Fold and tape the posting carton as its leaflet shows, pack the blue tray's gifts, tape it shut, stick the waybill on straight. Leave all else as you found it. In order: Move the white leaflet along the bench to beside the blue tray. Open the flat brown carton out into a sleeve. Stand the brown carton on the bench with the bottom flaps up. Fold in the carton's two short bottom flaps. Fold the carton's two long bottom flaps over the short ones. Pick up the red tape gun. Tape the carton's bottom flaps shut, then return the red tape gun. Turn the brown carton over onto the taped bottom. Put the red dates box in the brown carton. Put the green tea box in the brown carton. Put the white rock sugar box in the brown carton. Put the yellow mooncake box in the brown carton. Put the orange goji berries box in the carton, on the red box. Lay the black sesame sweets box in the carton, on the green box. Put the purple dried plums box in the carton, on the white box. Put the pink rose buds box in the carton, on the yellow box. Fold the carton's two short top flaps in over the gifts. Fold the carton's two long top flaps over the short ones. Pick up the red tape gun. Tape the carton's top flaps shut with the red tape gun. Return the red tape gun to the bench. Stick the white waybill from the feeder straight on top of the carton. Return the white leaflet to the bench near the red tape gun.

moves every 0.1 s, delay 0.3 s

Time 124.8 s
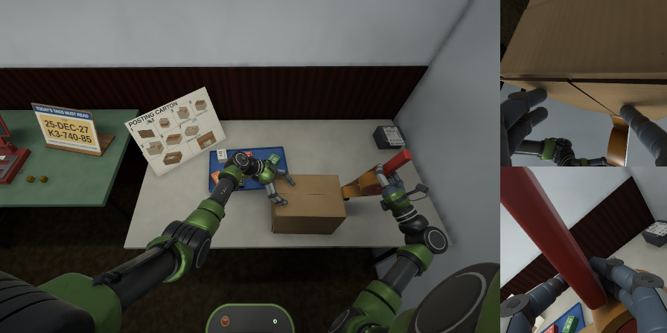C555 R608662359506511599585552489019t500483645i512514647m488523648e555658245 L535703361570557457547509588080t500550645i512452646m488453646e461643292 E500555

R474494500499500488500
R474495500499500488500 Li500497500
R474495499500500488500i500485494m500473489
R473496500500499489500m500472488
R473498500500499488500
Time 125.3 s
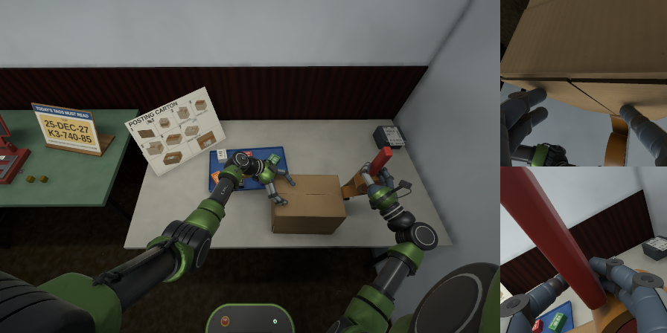C555 R598659360508511599593534489019t500483645i512514647m488523648e551658240 L536702361570557457547509588080t500549645i512451647m488453646e461643292 E500555

R474500500499500488500
R474502500499500488500
R474503500499500488500
R474504500500500488500 Li500498500
R474504500500499488500 Lt500504500
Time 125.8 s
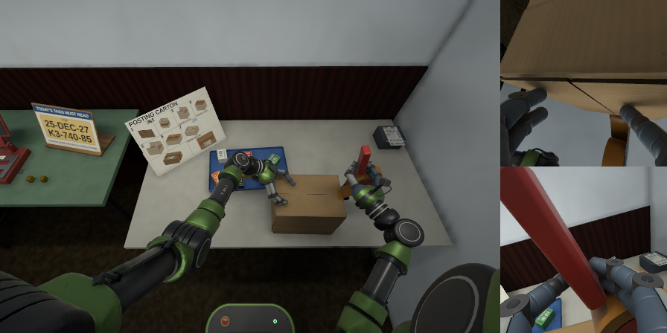C555 R587658360510509599599511489018t500483645i512514647m488523648e547657234 L536703361570557457547509588081t500550645i512452647m488453646e461643292 E500555

R474504500499499488500
R474504500499500489500
R474505499499500490500i500486494m500471487
R474504499500500491500
R474504500500499493500m500473489
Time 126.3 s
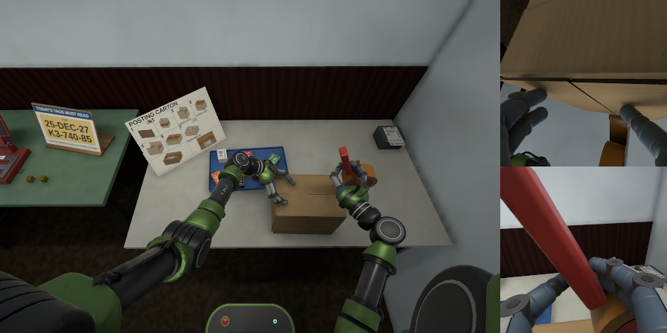C555 R576660360512508599599490489018t500483645i512514647m488523647e546656228 L536703361570557457547509588081t500550645i512452647m488453646e461643292 E500555

R474504500500499494500
R474504500500499496500
R474504500499500497500 Lt500503500
R475505500499500499500t500520492i500488495m500472488 Li500498500
R475505500499500499500
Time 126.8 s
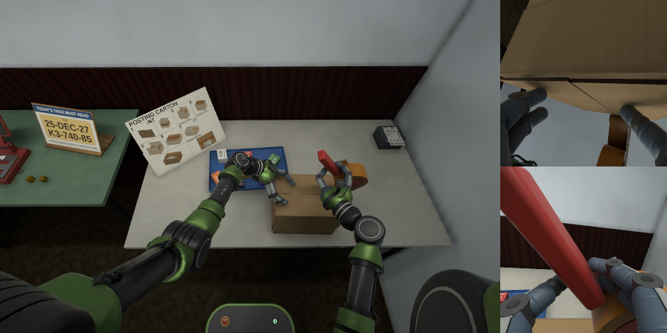C555 R567661361513506599597476489019t500482646i512513646m488522647e547655223 L536703361570557457547509588081t500550645i512452647m488453646e461643292 E500555

R477505500500500500500 L499505498
R484504499500500500500m500473488 L499498497
R492503499 L499489497t500502500
R497502499 L499481498i500499500
L500476499t500498500i500501500
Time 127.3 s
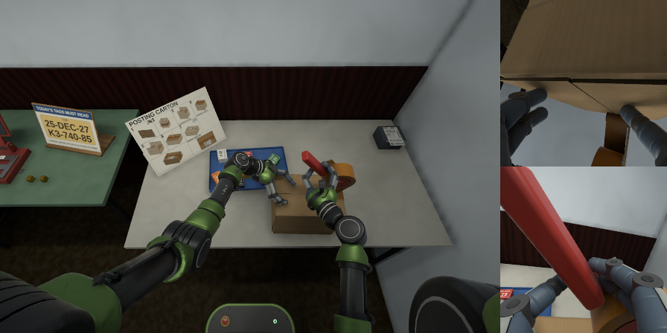C555 R556662361514505599595471489019t500482646i512513646m488522647e551654219 L536702361570557457547509588082t500551645i512451647m488453646e461643292 E500555

L500483498i500502500
Lt500498500
hold
Lt500499500
hold
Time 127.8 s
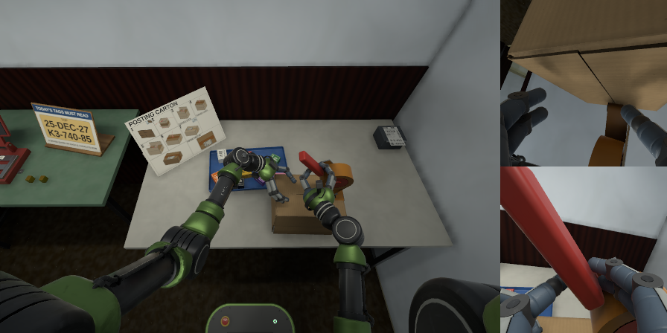C555 R555662361513505599595471489018t500482646i512513646m488522647e551654218 L536696360569558457546510588081t500550645i512452647m488453646e460645288 E500555

hold
hold
R494503499 L501487510505503501500t500495500i500505500m500505500
R488504499499500500500 L503475521511506501500
R484505499 L505469528515509503500t500495500i500505500m500505500
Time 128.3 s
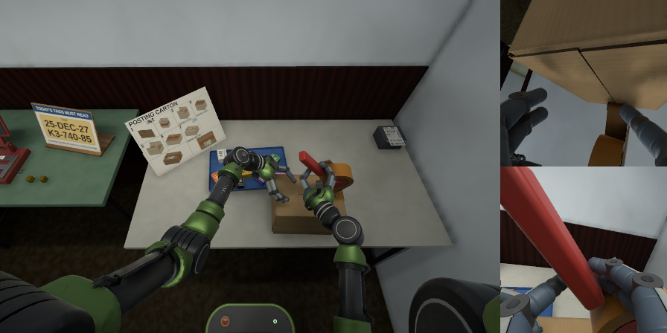C555 R555662361513505599595471489018t500482646i512513646m488522647e551654218 L536696360569557457546510588080t500550645i512452647m488453646e461645289 E500555

R483505499500500500500 L505473527516511504500t500495500i500505500m500505500
R483505499500500500500t500521491i500489496 L504477524517513506500t500495500i500505500m500505500
R483505499500500499500 L503480520517514507500t500495500i500505500m500505500
R483504499 L503483516517515508500t500495500i500505500m500505500
R483504499500500500500 L503486513517516508500t500495500i500505500m500505500
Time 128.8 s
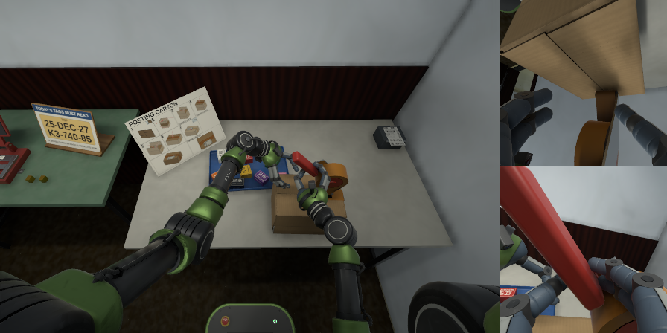C555 R549663361514505599594468488019t500482646i512513646m488522647e554654217 L537685371561569461558495581066t500542645i512459647m488460646e464639297 E500555

R483504499499499500500 L502488511516516508500t500495500i500505500m500505500
R482504499499499500500 L501489510516516509500t500495500i500505500m500505500
R482504499500500500500 L500491509515516509500t500495500i500505500m500505500
R481505499500500499500 L500492508514516509500t500495500i500505500m500505500
R480505499500500499500 L500493507513516508500t500495500i500505500m500505500
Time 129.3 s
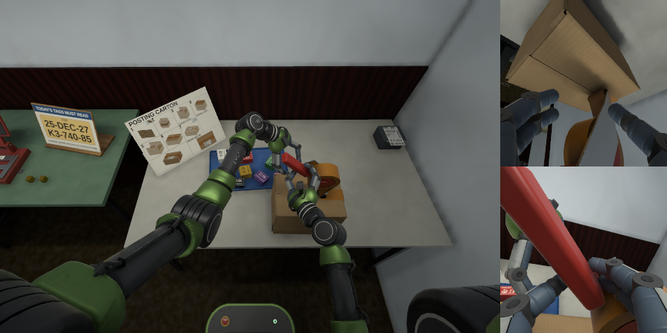C555 R543664361514505599593465489019t500482646i512513646m488522647e556654217 L538680377544584467575486564053t500536645i512465647m488466646e468633303 E500555

R479505499500500499500 L500494506512516508500t500495500i500505500m500505500
R479505499500500499500 L500495506511515507500t500495500i500505500m500505500
R478506499500500499500 L499495505511515507500t500495500i500505500m500505500
R477506499499499499500 L499496505510514506500t500495500i500505500m500505500
R477506500499499498500 L499496504509514506500t500495500i500505500m500505500
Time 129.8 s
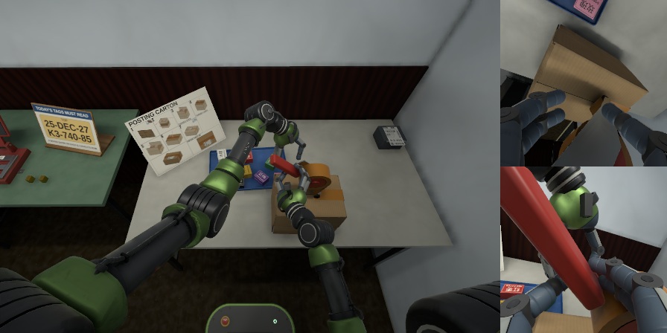C555 R534665361514504599591460488019t500482646i512513646m488522647e560655219 L538677381524595478592486538037t500527646i512473647m488474646e473626308 E500555

R477506500500500498500 L500498502508513505500t500495500i500505500m500505500
R477506499500500499500 L500497502507513505500t500495500i500505500m500505500
R477506499500500499500 L500499501506512504500t500495500i500505500m500505500
R477506499499500499500 L501499501506512504500t500495500i500505500m500505500
R477506499500500498500 L501501499505512504500t500495500i500505500m500505500
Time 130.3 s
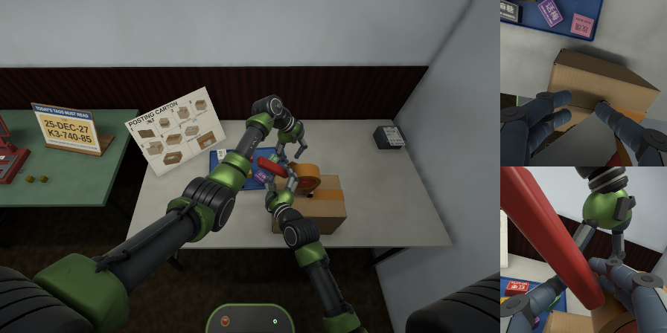C555 R525667361514503599589455489019t500482646i512513646m488522647e562655222 L538676384512598487598490518024t500521645i512480647m488480646e476624309 E500555

R477506499500500498500 L502501498505512504500t500495500i500505500m500505500
R477506499500500499500i500490497 L502502496504512503500t500495500i500505500m500505500
R476505499499500499500 L503502495504512503500t500495500i500505500m500505500
R477506499499500499500 L503503494503511503500t500495500i500505500m500505500
R477506499500500498500 L504504493503511504500t500495500i500506500m500505500
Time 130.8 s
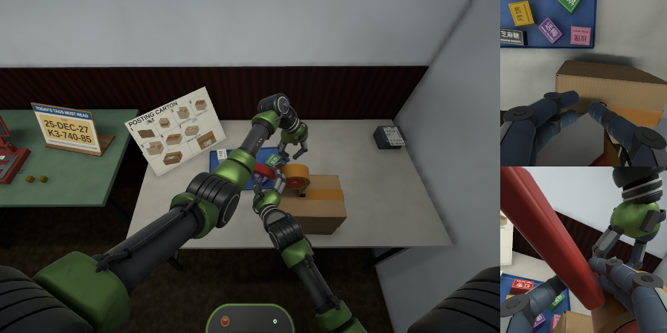C555 R516669362515503599586450489019t500482646i512513646m488522647e563656227 L538676384504600494600496498009t500513646i512487647m488487647e479621310 E500555

R477506500500500498500 L504505491503512504500t500496500i500506500m500505500
R477506499500500499500 L505505490503513503500t500495498i500504498m500504498
R477505500500499499500 L505506488502513503500t500487494i500510496m500510496
R478506499500499499500 L506507487502514503500t500481489i500515492m500515492
R478505499500500499500 L507508486502514504500i500514493m500514493
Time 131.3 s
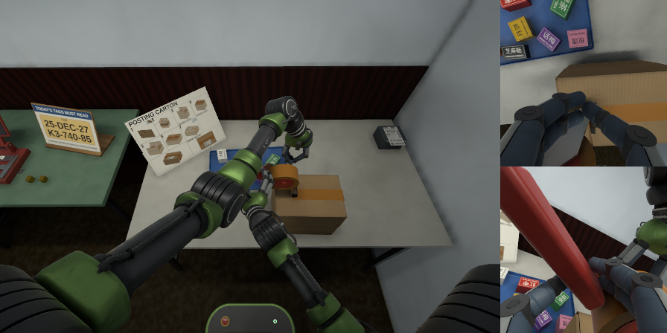C555 R505671362515502599582444489019t500482646i512513647m488522647e561657235 L540679381498600499597502478000t500506645i512495647m488495646e482619310 E500555

R478505499500500499500 L508508485503515504500t500490495i500508496m500508496
R478505500499500498500 L507509484503516504500t500498499i500502499m500502499
R479505500499500498500 L507510482503517504500t500502501i500499501m500499501
R480505499499500497500 L508510482503517503500i500499500
R481504499500500496500 L508510481503518503500
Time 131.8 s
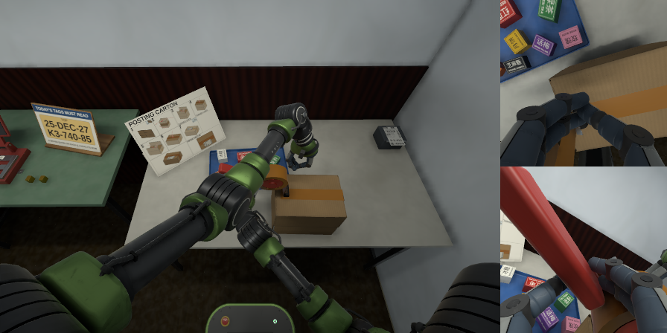C555 R496673362515501599579440489019t500482646i512513647m488522647e559658239 L543682376493600504591508459000t500502643i512497645m488497645e485619308 E500555

R483505499499500492500 L508509481503518503500
R485505500499500490500m500470487 L508510481503519504500
R487507499498500486500 L508510481503520503500i500501500
R488508500498500483500 L508510482504520503500
R489510499498500480500 L507510483504520502500t500499500
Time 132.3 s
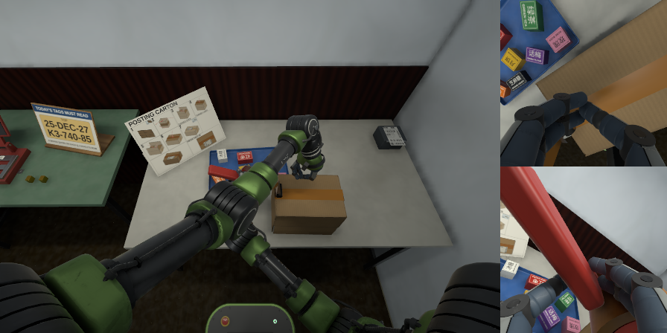C555 R488676362515501599570430490018t500482646i512513647m488521647e553658245 L548687368489599512573516434000t500504644i512495646m488495646e489621303 E500555

R489509500498500479500 L506509485504520501500
R490510499497500478500 L505509487504519500500
R490510499497500478500i500489496m500475488 L505509490504519499500
R489512499497500477500 L504508494504518497500
R488514499498500477500 L504508497503516496500
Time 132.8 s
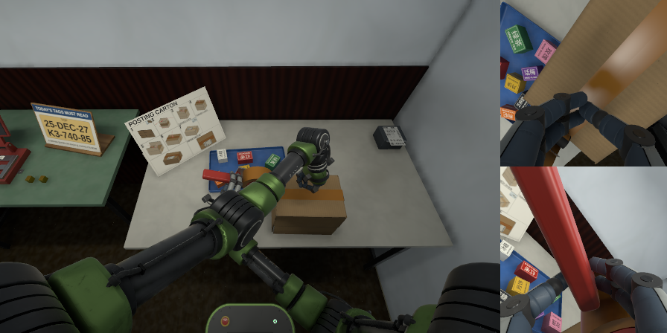C555 R483681362515500599546411493017t500482646i512514647m488517646e547657250 L551692361492597521549522416000t500504645i512495646m488495646e491624298 E500555

R487517500498500477500m500479490 L502513499502510497500i500502499m500502499
R487519500498500478500 L500517499
R486521500498500479500i500487495m500481491 L499518499
R487523499498501480500 L499517499
R487524499498501482500 L499513499
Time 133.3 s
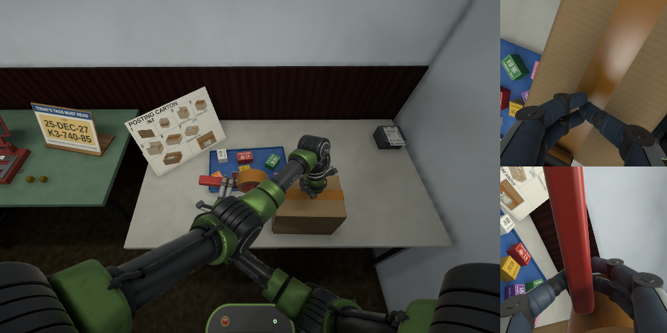C555 R479687363515498599516401495016t500481646i512515647m488514644e541656254 L553697360500597526532524408000t500504645i512495646m488496646e491626297 E500555

R488523499499500485500 L500510499
R492515499499500490500t500522490i500485494m500483492
L499503498t500496498i500504498m500504498
R499501499 Lt500488494i500510496m500510496
L499503498t500481489i500516492m500516492
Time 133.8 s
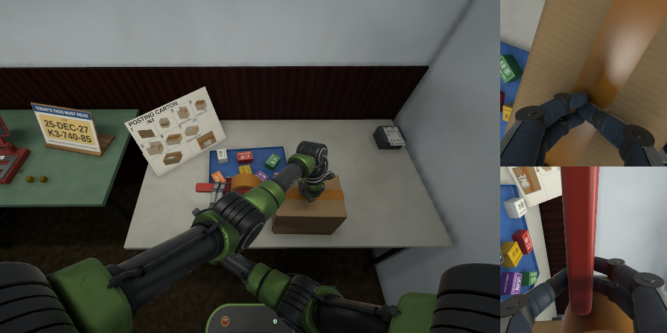C555 R473698363515496599489401497016t500481646i512516647m488513644e531653260 L553703361501597526532524408000t500503644i512496646m488496646e492624298 E500555

hold
Ri500484494m500484493 Lt500484490
Lm500514493
hold
hold
R501499499500500498500
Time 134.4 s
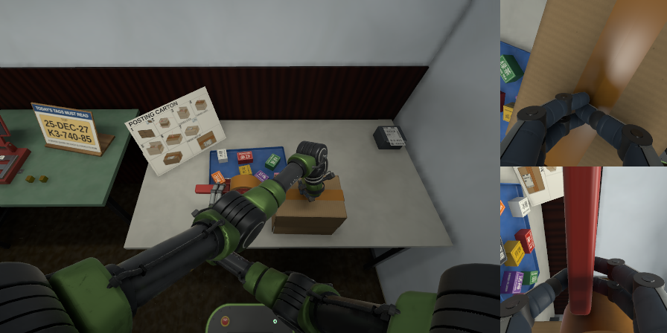C555 R473699363515496599487401498016t500481646i512516647m488513644e529652262 L553703361500597526532525408000t500500643i512497645m488497645e493623299 E500555

Rt500523490m500485494
Lt500490494i500510495m500510496
Lt500497498i500504498m500504499
Lt500503501i500499500m500499501
Lt500503501i500498500m500498501
R500501500500500498500 Lt500498499i500502499m500501500
R500507500500500496500 L500504498t500490495i500509496m500508497
R499512499500500495500 L499505498t500483490i500515493m500514494
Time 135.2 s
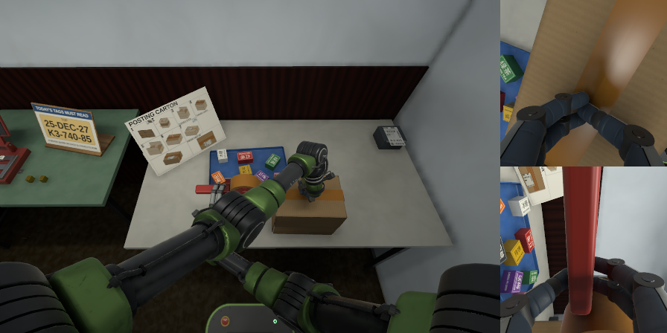C555 R473699363515496599486401498016t500481646i512516647m488513644e529652262 L553703361500597526532525408000t500503643i512496646m488497645e493623299 E500555

R499513499500500495500 L499506498m500514493
R500511499500500496500i500483493m500486494 Lt500484491i500514493
R503507499500500497500 L500506497
R506503500500500498500 Lm500513495
R508500500500500498500
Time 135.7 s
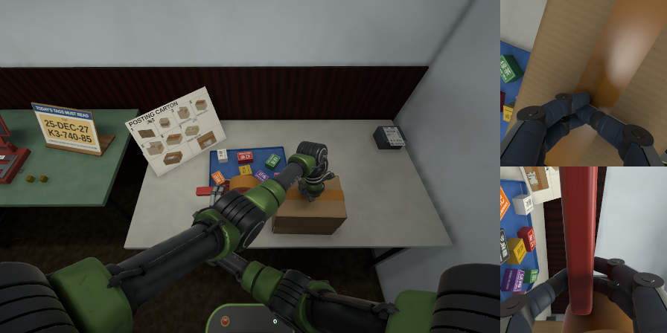C555 R473703363514495599482402498016t500481646i512516647m488513644e526651263 L553703361500596526532525409000t500500642i512498645m488498644e493623299 E500555

R508500499
R507500499 Lt500488493i500511494m500510496
Rt500523489m500487495 Lt500494496i500506497m500505498
Lt500501500i500501500m500500501
Lt500504501i500498501m500497502
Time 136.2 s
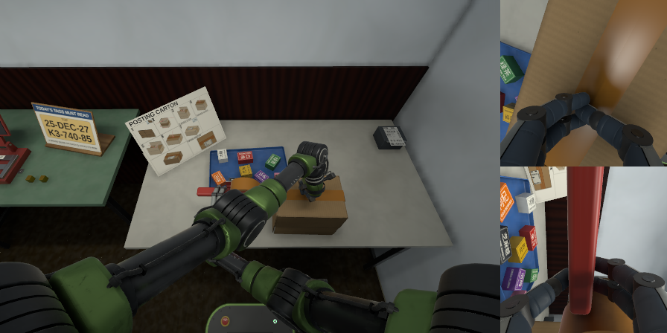C555 R474705363514495599480402497016t500481646i512516648m488513644e526651264 L554703361501596526532525408000t500500642i512498645m488499644e494622299 E500555

Ri500481492 Li500498501m500496503
R505501499 Lt500494497i500505497m500503499
R506505499499501500500 Lt500486493i500512494m500509497
R507508499499501501500 Lt500484491i500514493m500512495
R508510499498501501500t500522490i500479491m500487495 Lt500485491
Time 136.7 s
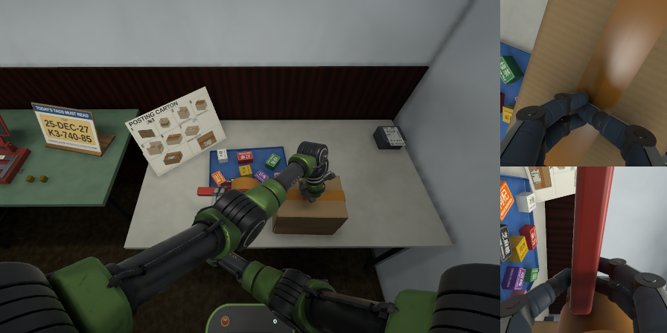C555 R474705363514495599480402497016t500482645i512517648m488513644e526651264 L554703361501596526532525408000t500503642i512496646m488498644e494622299 E500555

R507508499 Lt500486492
R506505499 Lt500486492
R501499499500500500500 Lt500485492i500513493m500512495
R493493500500500501500i500477490m500488496
R488486500500500503500
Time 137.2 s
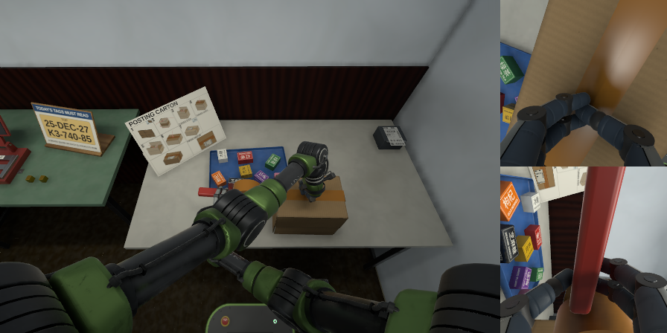C555 R475708363514497599482402499017t500482645i512519648m488513645e526651264 L554704361501596526532525408000t500500641i512498645m488499643e494622299 E500555

R485478500501500505500 Lt500491495i500508496m500507498
R487471499501500507500 Lt500497499i500503499m500502500
R491463499501500508500 L498505497t500504502i500498501m500497503
R494458500500500509500 Lt500504502i500498501m500497503
R496455500500500510500 Lt500500499i500502499m500500501
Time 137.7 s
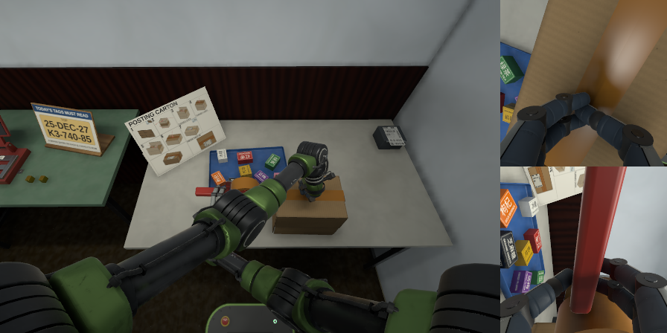C555 R472705363515497599487401499017t500482645i512518648m488514645e525651264 L553704361500596526532525408000t500500642i512498645m488499643e493622299 E500555

R497455500501500510500 L497505498t500491495i500509496m500506498
R497455499501500510500 Lt500484490i500515492m500512494
R497456499501500509500 L497503498t500484491m500512495
R496456499501500509500 L497502497
R496462499501500508500 L497496497m500512495
